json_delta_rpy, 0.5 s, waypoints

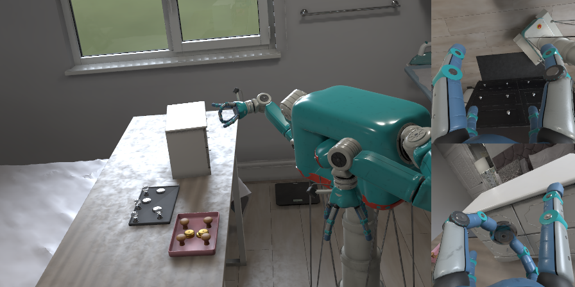R 81 -750 218, 95 -31 -7, -16 -30 -94, 30, tips 0 -21 111, 81 0 120, 0 23 111, -75 0 122. L 375 253 249, 0 2 -100, 0 -100 -2, 126, tips 0 73 123, 73 0 123, 0 -73 123, -73 0 123. Base. Camera 1285 1073 1065, -49 -77 -41, -81 58 -11

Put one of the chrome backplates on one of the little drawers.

{"right": {"position": {"x": -32.3, "y": -60.7, "z": -129.8}, "rotation": {"roll": 12.2, "pitch": -7.7, "yaw": -15.3}, "grip": 0.13, "thumb": {"thumb_x": 0.0, "thumb_y": 13.1, "thumb_z": -8.6}, "index": {"index_x": 3.9, "index_y": 0.0, "index_z": -2.0}, "middle": {"middle_x": 0.0, "middle_y": -21.0, "middle_z": -13.2}, "ring": {"ring_x": 0.3, "ring_y": 0.0, "ring_z": 0.1}}, "left": {"position": {"x": 0.2, "y": 0.0, "z": -0.1}}, "base": {"forward": 0.0, "left": -0.2, "turn_left": 0.0}}
